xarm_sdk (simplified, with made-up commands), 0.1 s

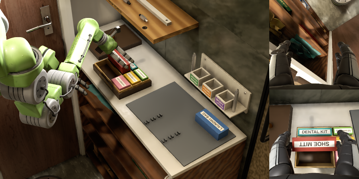R 593 181 898, 58 4 -81, 6 -100 -1, 126, tips 18 -73 146, 18 73 147, -18 74 146, -18 -74 146. L 349 205 771, 37 1 -93, -70 66 -27, 126, tips 18 74 147, 18 -74 147, -18 -74 147, -18 74 147. Base. Camera -105 -1255 2152, 35 65 -68, 88 -48 -1
right.set_servo_cartesian([593.1, 181.4, 897.9, -179.1, -35.7, 2.8])
right.set_gripper_position(850)
right.move_thumb(18.4, -73.3, 146.5)
right.move_index(18.4, 72.8, 146.9)
right.move_middle(-18.4, 73.5, 146.5)
right.move_ring(-18.4, -73.6, 146.0)
left.set_servo_cartesian([349.0, 205.2, 770.7, -163.7, 14.5, -128.8])
left.set_gripper_position(850)
left.move_thumb(18.4, 74.0, 146.6)
left.move_index(18.4, -74.1, 146.5)
left.move_middle(-18.4, -74.1, 146.5)
left.move_ring(-18.4, 74.1, 146.5)
base.move(0.0, 0.0, 0.0)

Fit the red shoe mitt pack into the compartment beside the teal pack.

right.set_servo_cartesian([591.9, 182.1, 891.9, -179.1, -35.7, 2.8])
right.move_index(18.4, 72.9, 146.3)
right.move_middle(-18.4, 56.0, 151.3)
right.move_ring(-18.4, -56.8, 150.5)
left.set_servo_cartesian([349.1, 205.2, 770.7, -163.8, 14.6, -128.9])
base.move(0.0, 0.1, 0.0)
